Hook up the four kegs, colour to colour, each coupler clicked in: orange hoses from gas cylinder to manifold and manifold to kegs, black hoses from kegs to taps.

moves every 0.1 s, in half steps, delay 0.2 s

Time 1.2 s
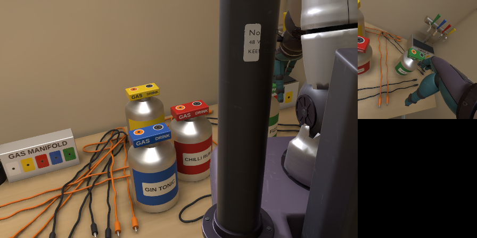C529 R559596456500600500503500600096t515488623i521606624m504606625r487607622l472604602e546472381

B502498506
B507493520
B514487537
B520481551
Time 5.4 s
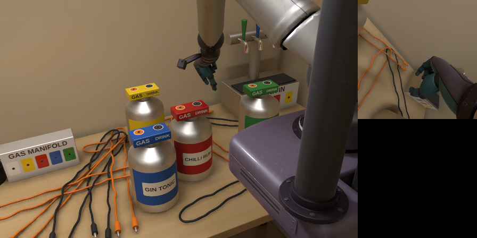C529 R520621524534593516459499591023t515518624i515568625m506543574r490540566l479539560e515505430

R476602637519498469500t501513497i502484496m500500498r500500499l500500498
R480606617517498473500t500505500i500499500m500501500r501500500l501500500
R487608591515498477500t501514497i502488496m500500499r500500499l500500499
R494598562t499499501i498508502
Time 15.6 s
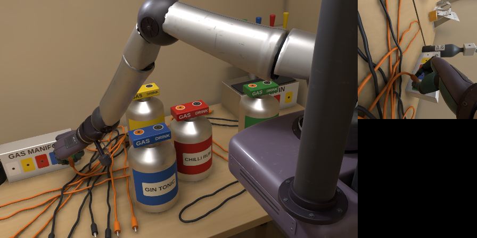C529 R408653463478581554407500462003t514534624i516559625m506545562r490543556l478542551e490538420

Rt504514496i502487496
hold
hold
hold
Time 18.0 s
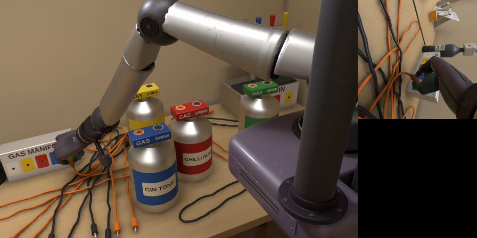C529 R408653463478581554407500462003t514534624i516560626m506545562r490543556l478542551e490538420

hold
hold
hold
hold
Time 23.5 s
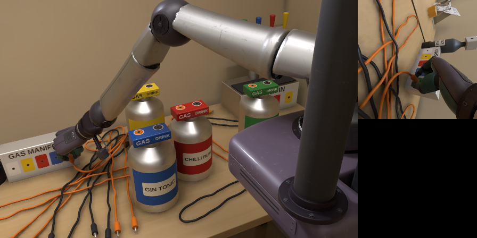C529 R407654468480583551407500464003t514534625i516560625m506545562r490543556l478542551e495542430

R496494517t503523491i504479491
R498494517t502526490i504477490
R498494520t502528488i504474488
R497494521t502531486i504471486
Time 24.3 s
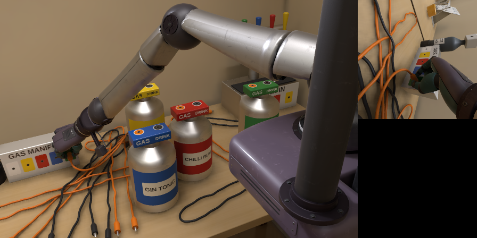C529 R405653471480583551407500463002t518535624i517559625m506545562r490543555l478542551e500547437

R503498500500500500500
hold
hold
hold
R503498503
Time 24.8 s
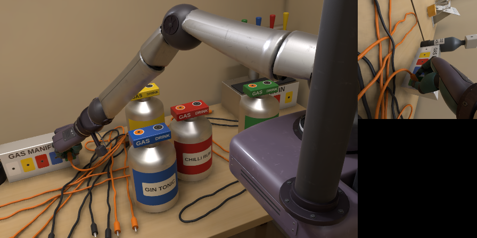C529 R405653471479583551407500463002t518534625i517559625m506545562r490543555l478542551e500547437

Rt501528488i504474488
R504498502t500513496i501488496
R504498499t500499500i500501500
R505498496t500497500i500503500e491492489
R506498495t500496500i500504500e488494489
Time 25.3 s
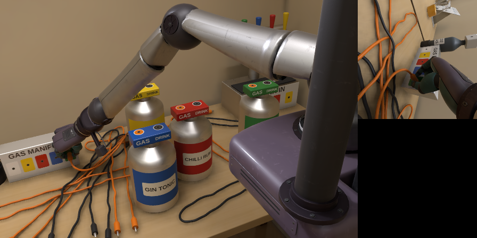C529 R405653471480583551407500463003t517534625i516559625m506545562r490543555l478542551e500547437

R508498491t499495500i499505500m500500502r500499502l500499501e489490486
R508498488t498496500m500499507r500498507l501498505e491492489
R510484481t498498500i499502500m500499505r500498506l500498504e489472480
R511464475m500499507r500499508l501497506e485450469
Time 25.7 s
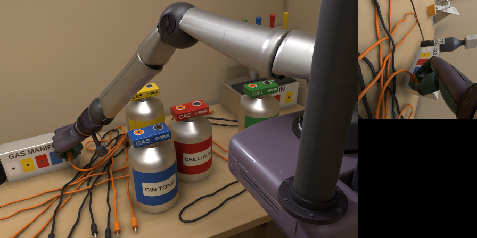C529 R405653470480583551407500463011t517529625i516564625m506545563r490542556l478541551e499545435

R514432467m500500505l500499505
R519406461m500500505r500500502
R519394461m500500502r500500501
R518392465m500500502r500500501
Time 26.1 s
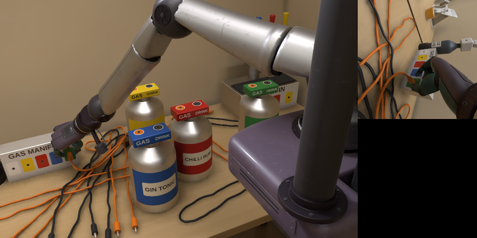C529 R406647467479583551407500463012t515528625i515566625m506543571r490540565l479538558e497538431

R514408473m500500502
R511426478
R509452485
hold
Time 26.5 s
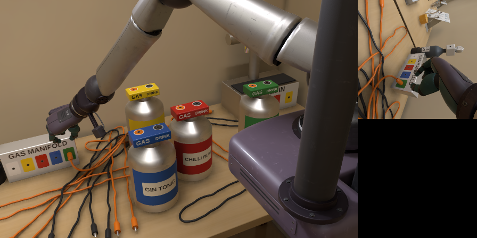C529 R409629461479583551407500463012t515528625i515566625m506543574r490540566l478539559e499519424

hold
R503494497
hold
hold
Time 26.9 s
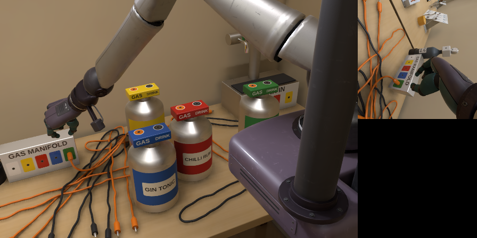C529 R409626460480583551407500463012t515528625i515566625m506543574r490540566l478539559e501517424

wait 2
Rt500499500i500503501m500500502
Rt499489502i500515503m499502516
Rt499474501i504528501m498514536
Rt500465499i504531499m497542547
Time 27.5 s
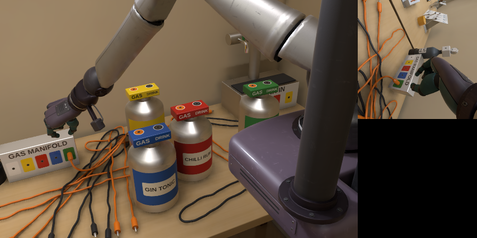C529 R409626460480583551407500463013t515527625i515567626m506543575r490540566l478539559e501516424

Rt501470496i507525496m499555534
Ri506514497m502543516
Rt500493498m503528501
hold
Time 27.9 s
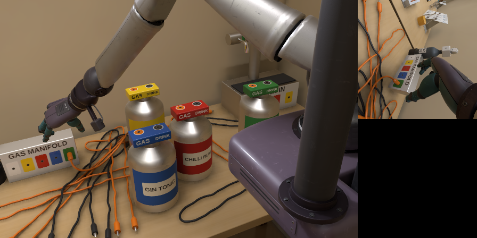C529 R409626460480583551407500463087t515492624i521601626m504588625r490540566l478539559e501516424

hold
Rm500502500
Ri500502499
Rt500504501i500498500m500496500
R496484498499498506500t500517501i500489500m500488500
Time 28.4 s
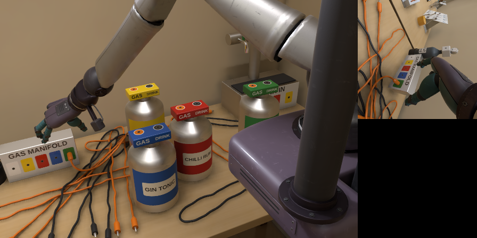C529 R409626460480583551407500463096t515488623i524603625m506606625r490540566l478539559e501516424

R487462497499496514500m500488500
R476428499496494524500t500514500m500487500
R470398501494492534500t500513500i500492499m500488500
R470372504491488539500t500515500i500488500m500488500
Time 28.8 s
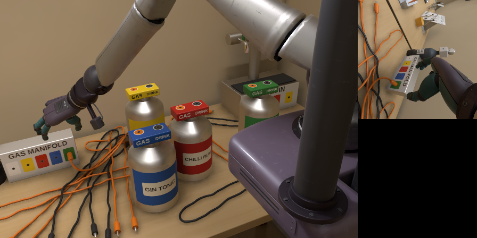C529 R408623460476583551408496462075t515503624i524592626m506595625r490540566l478539559e501516424

R475356508487486544500t500516500i500487500m500488500
R487348513484486544500t500512500i500488500m500488500
R501346514482484544500t500509500i500488500m500488500e568458529
R521348519478484539500t500507500i500488500m500488500
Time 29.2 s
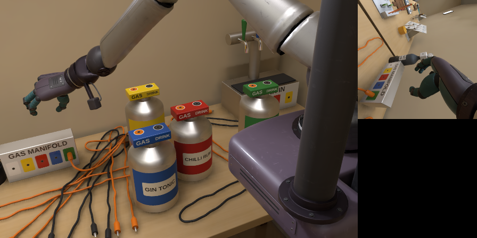C529 R402603461455578544413475457045t515520624i524580625m506580625r490540566l478539559e508510428

R540354524471484534500t500499500i500499500m500499500
R565372535466484525500t501509498i499496499m500496499r500500498l501500499
R585394544462486513500t501500500i500498500m500499500r499500500l501500500
R603426555460492502500t501511498i500492499m500492499r500500499l501500499
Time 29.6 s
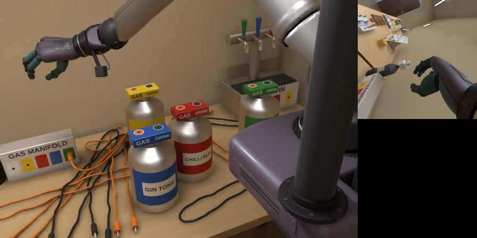C529 R405576464435570528426449456029t515526624i523571625m506571625r490540566l478539559e523500433

R613456565458498490500t501518494i499489497m499489496r500500497l500500498
R617486572456506482500t499499500i501500500m500499500r500500501l500500501
R617508579458512475500t500505499i500497500m500497500r500500499l500501500
R616526583460518471500t499487504i501505502m500505503r500500502l500500502
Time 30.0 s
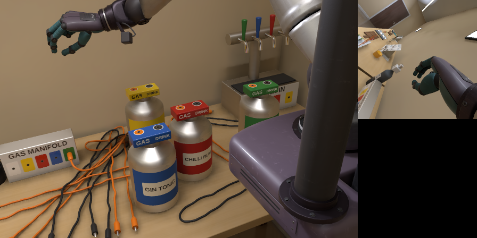C529 R420567472434574512427441465006t516540621i523561623m506561623r490540564l479539558e531496434

R614538585465522470500i500502501r500500501
R611548587466528468500m500503501
R608558587469532469500
R607564588470534470500t500499500
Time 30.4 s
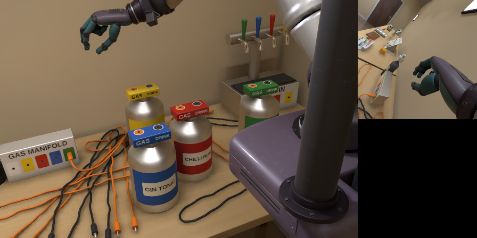C529 R438572485447585500416448485020t515530624i524565625m506565625r490540566l479539560e535495435

R604570588473536470500
R604572588477538472500e504528527
R603576586480540473500e504530527
R603580584481542474500e503534529
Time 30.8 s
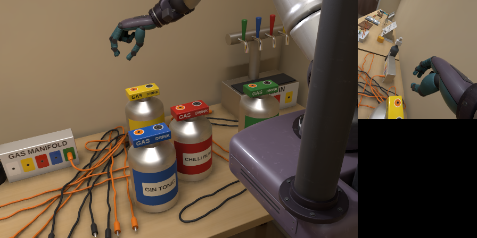C529 R456582499461592494408462509022t515528624i524565625m506565625r490540566l479539560e536497438

R600582583484544474500e499536530
R602586582487544477500
R602588582489544478500
R602590579492544478500
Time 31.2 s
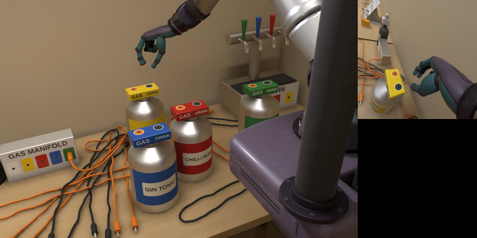C529 R473596513473596491409478534022t515528624i524565625m506565625r490540566l479539560e537502442

R601592578495544478500
R598596575498544478500
R600600573500542482500
R599602569503542482500
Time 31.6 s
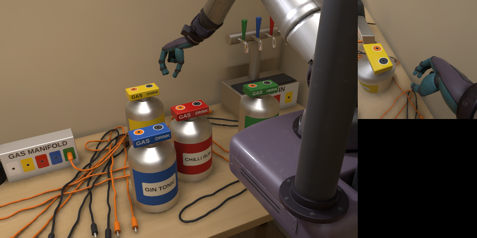C529 R489611526483598491418491557022t515528624i524565625m506565625r490540566l479539560e536510447

R599606566504540483500e507574536
R595610562506538482500e509580536
R590616558507536484500
R578614550509532485500
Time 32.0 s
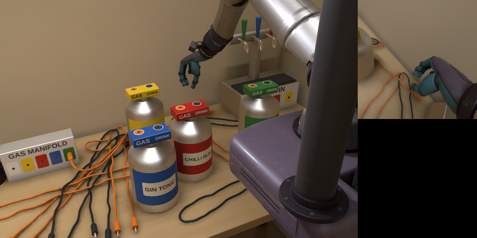C529 R505628538491599495433498574022t515528624i524565625m506565625r490540566l479539560e536520453

R566608539510526487500
R546592527508518491500
R530574517508512494500
R516550510505506496500
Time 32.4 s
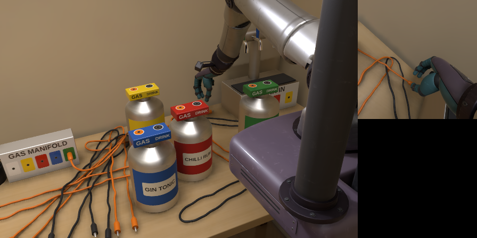C529 R518646546499600499447500585022t515528624i524565625m506565625r490540566l479539560e538534458

hold
hold
hold
hold
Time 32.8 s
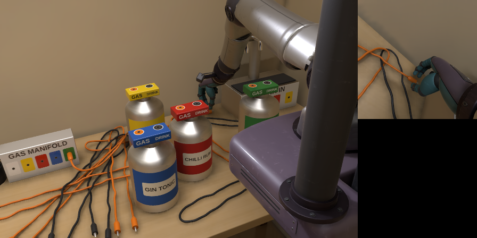C529 R521655548501600501450500586022t515528624i524565625m506565625r490540566l479539560e538542460

hold
hold
R497498497
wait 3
R501506502
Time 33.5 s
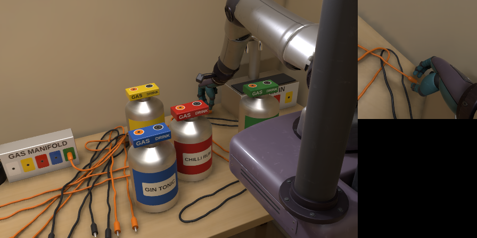C529 R520655548501600501450499586022t515528624i524565625m506565625r490540566l479539560e538543460

R501514507
R502522512
R502526512
R502530509
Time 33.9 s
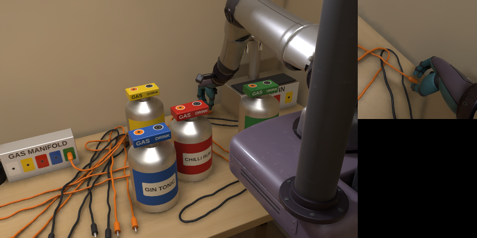C529 R520656548501600501450499586022t515528624i524565625m506565625r490540566l479539560e538544460

R501530504
R501528502
R500522500
R502518499
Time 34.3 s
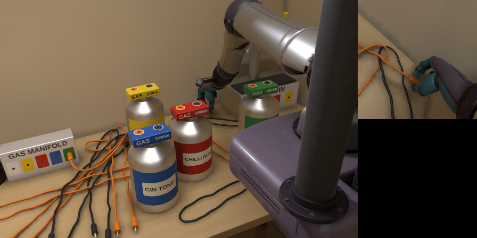C529 R520660550501600501450500586022t515528624i524565625m506565625r490540566l479539560e538550461

R502512499
hold
hold
hold
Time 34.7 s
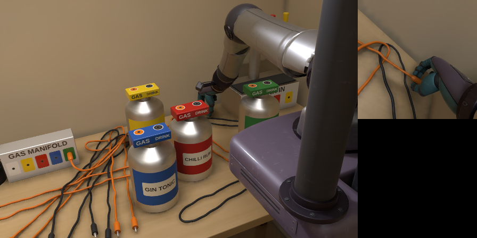C529 R520664550501600501450499586022t515528624i524565625m506565625r490540566l479539560e538554461

Rt500504500i500495500m500495500
hold
Ri500495500m500495500
Rt500505500i500495500m500495500
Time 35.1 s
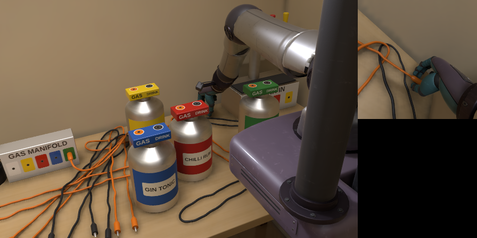C529 R520664550501600501450500586018t515529624i524562626m506562625r490540566l479539560e538554461

Rt500505500i500495500m500495500
R502504499t500506500i500494500m500495500
Rt500504499i500499499m500499499
Rt501515496i499495498m500495497r500500499l500500499
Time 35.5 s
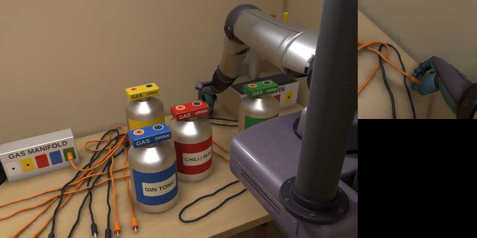C529 R520663550501600501450500586014t515529625i524558626m506558626r490540566l479539560e538554461

Rt502526490i497490495m499490494r500500497l501500497
Rt503533486i497486494m499487493
Rt503531487r500500497
Ri497485494m499486493r500500497l501501497
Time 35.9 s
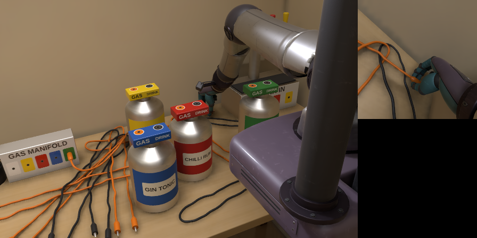C529 R520664550501600501450500586011t515531625i523557625m506557625r490540564l479539558e538554461

Ri497485494
Rr500500497
R500488497r500500497l500500498
R500462497
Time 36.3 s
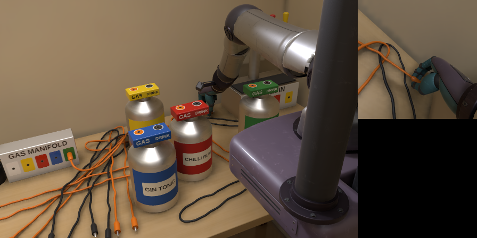C529 R520664550501600501450500586010t515532624i523557625m505556625r490540561l479540555e538554461

R502424496r500501497l500500498e499430496
R505386493t502526490i497486495m501488495l500501498
R511358488t501522492i498488496m501490496
R514342483i498487495r499501499
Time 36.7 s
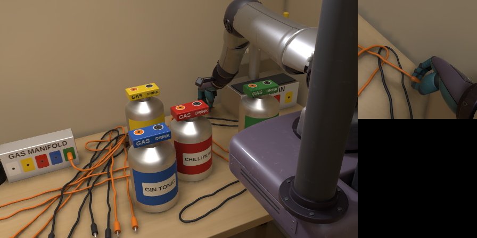C529 R520657550501600501450499586010t515532624i524557625m505557625r490541558l479540553e538549461

R521336475t502525490i497486494m499488494l500501499
R524334467t502528488i496485493m499487493r499502499e498368450
R531334459t502529488i496484493m499486493
R539338450
